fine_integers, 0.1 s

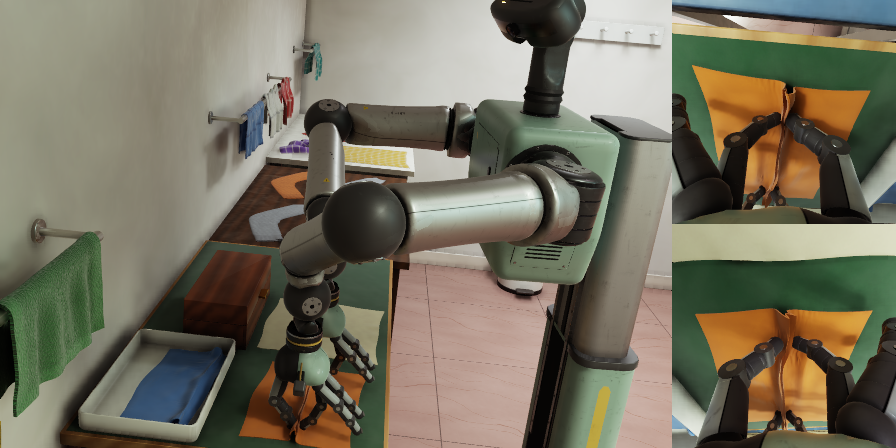R 403 27 18, 0 1 -100, -100 8 0, 8, tips 0 -10 145, 23 102 129, 0 16 147, -23 102 129. L 429 193 19, 0 0 -100, 100 -7 0, 2, tips 0 11 145, 23 -102 129, 0 -9 147, -23 -103 129. Base. Camera 403 1212 733, -1 -94 -33, -100 -2 8
40274,2650,1829,-21227,23055,150,822,0,-981,14513,2303,10215,12905,0,1611,14670,-2303,10246,12930,42862,19252,1897,22978,21362,-18,224,0,1066,14546,2303,-10202,12912,0,-927,14745,-2303,-10292,12893,0,0,0

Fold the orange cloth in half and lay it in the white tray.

40334,2609,1627,-21206,23042,89,368,0,-481,14513,2303,10223,12896,0,1612,14581,-2303,10195,12919,42863,19283,1702,22982,21375,-34,0,0,466,14446,2303,-10234,12884,0,-227,14645,-2303,-10292,12911,3,14,3
